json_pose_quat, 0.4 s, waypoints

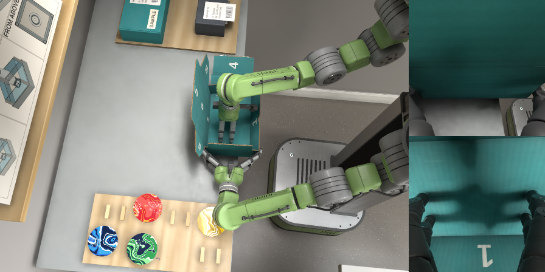R 497 -14 15, 1 0 -100, -5 100 0, 126, tips 18 -74 147, 18 75 147, -18 75 146, -18 -73 146. L 479 92 32, 6 -95 -30, -100 -5 -4, 126, tips 18 101 127, 18 -103 128, -18 -89 137, -18 89 138. Base. Camera 508 511 1287, 4 -34 -94, -99 -12 0
{"right": {"position": [0.497, -0.014, 0.015], "rotation": [0.005, -0.026, 1.000, -0.001], "gripper": 0.126, "thumb": [0.018, -0.074, 0.147], "index": [0.018, 0.075, 0.147], "middle": [-0.018, 0.075, 0.146], "ring": [-0.018, -0.073, 0.146]}, "left": {"position": [0.479, 0.092, 0.032], "rotation": [0.397, 0.575, -0.564, 0.440], "gripper": 0.126, "thumb": [0.018, 0.101, 0.127], "index": [0.018, -0.103, 0.128], "middle": [-0.018, -0.089, 0.137], "ring": [-0.018, 0.089, 0.138]}, "base": [0.000, 0.000, 0.000]}

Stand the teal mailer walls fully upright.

{"right": {"position": [0.497, -0.015, 0.020], "rotation": [0.004, -0.026, 1.000, 0.000], "gripper": 0.123, "thumb": [0.017, -0.070, 0.148], "index": [0.018, 0.070, 0.148], "middle": [-0.018, 0.072, 0.147], "ring": [-0.018, -0.071, 0.148]}, "left": {"position": [0.480, 0.092, 0.030], "rotation": [0.397, 0.575, -0.565, 0.439], "thumb": [0.018, 0.080, 0.139], "index": [0.018, -0.071, 0.146], "middle": [-0.018, -0.051, 0.149], "ring": [-0.018, 0.050, 0.149]}}
